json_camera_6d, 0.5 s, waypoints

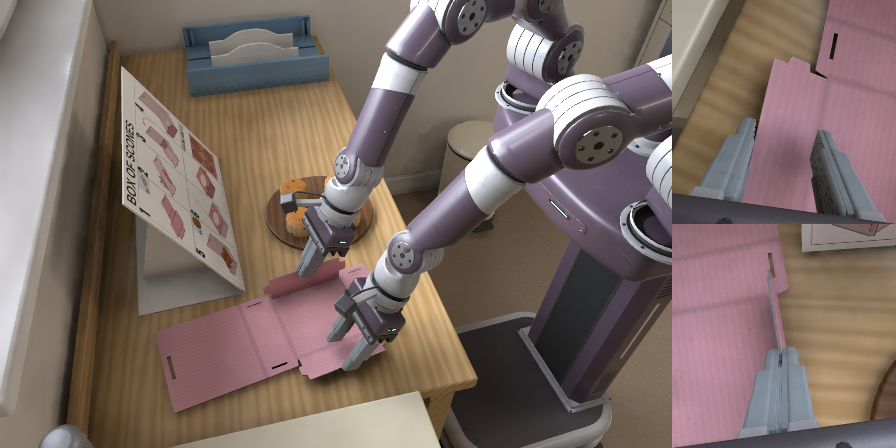R -53 81 981, -40 76 50, -40 -64 65, 1. L 14 204 883, -45 74 50, -45 -67 59, 46. Base. Camera 803, 1 -71 -70
{"right": {"position": [-0.053, 0.081, 0.981], "rotation": [-0.822, -0.059, -0.567, -0.404, -0.642, 0.652], "gripper": 0.001}, "left": {"position": [0.014, 0.204, 0.883], "rotation": [-0.774, -0.039, -0.631, -0.449, -0.669, 0.593], "gripper": 0.046}, "base": [0.000, 0.000, 0.000]}

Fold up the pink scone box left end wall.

{"right": {"position": [-0.053, 0.081, 0.980], "rotation": [-0.826, -0.064, -0.561, -0.402, -0.631, 0.664], "gripper": 0.000}, "left": {"position": [0.012, 0.196, 0.883], "rotation": [-0.774, -0.038, -0.632, -0.449, -0.670, 0.591], "gripper": 0.045}, "base": [0.000, 0.000, 0.000]}
